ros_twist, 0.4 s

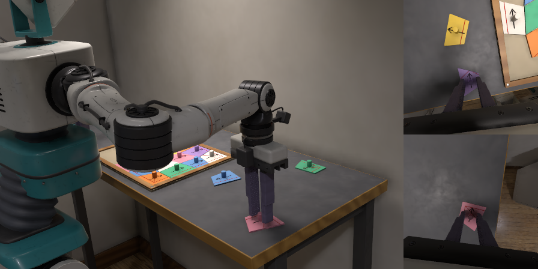R 253 -513 22, 0 0 -100, -21 -98 0, 32. L 304 268 23, 0 0 -100, -20 -98 0, 32. Base. Camera -442 -1071 515, 66 68 -33, 70 -71 -8

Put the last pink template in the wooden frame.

right_twist: {linear: {x: 0.000, y: -0.002, z: -0.007}, angular: {x: 0.00, y: 0.00, z: 0.00}}
right_gripper: {position: 0.000}
left_twist: {linear: {x: -0.001, y: -0.001, z: -0.009}, angular: {x: 0.00, y: 0.00, z: 0.00}}
left_gripper: {position: 0.032}
cmd_vel: {linear: {x: 0.000, y: 0.000}, angular: {z: 0.000}}
